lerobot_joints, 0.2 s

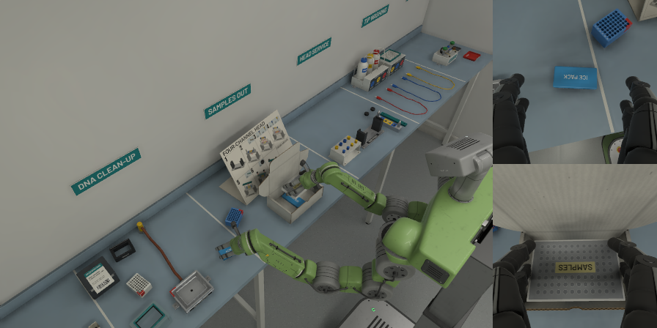R joints -27 -3 73 53 13 -100 143, 642 5 140, 67 1 -74, 1 -100 0, 95, tips 18 -59 149, 18 51 149, -18 70 147, -18 -69 147. L joints 34 7 56 63 67 -122 96, 603 420 121, 57 -12 -82, -21 -98 0, 126, tips 18 74 147, 18 -74 147, -18 -74 147, -18 75 147. Torso joints 681. Base. Camera -82 919 1429, 54 -46 -71, -68 -73 -5
{"right_j1.pos": -27.0, "right_j2.pos": -3.0, "right_j3.pos": 72.6, "right_j4.pos": 52.6, "right_j5.pos": 13.5, "right_j6.pos": -100.1, "right_j7.pos": 143.0, "right_grip.pos": 75, "right_thumb_x.pos": 18.4, "right_thumb_y.pos": -59.3, "right_thumb_z.pos": 149.2, "right_index_x.pos": 18.4, "right_index_y.pos": 51.3, "right_index_z.pos": 149.3, "right_middle_x.pos": -18.4, "right_middle_y.pos": 69.7, "right_middle_z.pos": 146.9, "right_ring_x.pos": -18.4, "right_ring_y.pos": -69.5, "right_ring_z.pos": 147.0, "left_j1.pos": 33.5, "left_j2.pos": 6.9, "left_j3.pos": 56.2, "left_j4.pos": 63.1, "left_j5.pos": 66.8, "left_j6.pos": -122.3, "left_j7.pos": 96.5, "left_grip.pos": 100, "left_thumb_x.pos": 18.4, "left_thumb_y.pos": 74.2, "left_thumb_z.pos": 147.0, "left_index_x.pos": 18.4, "left_index_y.pos": -73.8, "left_index_z.pos": 146.8, "left_middle_x.pos": -18.4, "left_middle_y.pos": -73.9, "left_middle_z.pos": 146.8, "left_ring_x.pos": -18.4, "left_ring_y.pos": 74.5, "left_ring_z.pos": 147.0, "t1.pos": 681.4, "forward.pos": 0.0, "left.pos": 0.0, "turn_left.pos": 0.0}

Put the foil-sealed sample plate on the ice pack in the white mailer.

{"right_j1.pos": -25.9, "right_j2.pos": -1.5, "right_j3.pos": 66.2, "right_j4.pos": 50.5, "right_j5.pos": 9.8, "right_j6.pos": -91.5, "right_j7.pos": 140.7, "right_grip.pos": 75, "right_thumb_x.pos": 18.4, "right_thumb_y.pos": -59.2, "right_thumb_z.pos": 149.3, "right_index_x.pos": 18.4, "right_index_y.pos": 51.6, "right_index_z.pos": 149.2, "right_middle_x.pos": -18.4, "right_middle_y.pos": 57.6, "right_middle_z.pos": 149.9, "right_ring_x.pos": -18.4, "right_ring_y.pos": -57.4, "right_ring_z.pos": 150.0, "left_j1.pos": 31.2, "left_j2.pos": 10.8, "left_j3.pos": 47.4, "left_j4.pos": 60.6, "left_j5.pos": 60.4, "left_j6.pos": -111.7, "left_j7.pos": 88.4, "left_grip.pos": 100, "left_thumb_x.pos": 18.4, "left_thumb_y.pos": 74.1, "left_thumb_z.pos": 147.0, "left_index_x.pos": 18.4, "left_index_y.pos": -73.7, "left_index_z.pos": 146.9, "left_middle_x.pos": -18.4, "left_middle_y.pos": -74.5, "left_middle_z.pos": 146.9, "left_ring_x.pos": -18.4, "left_ring_y.pos": 74.4, "left_ring_z.pos": 147.0, "t1.pos": 681.3, "forward.pos": -0.1, "left.pos": 0.0, "turn_left.pos": 0.0}
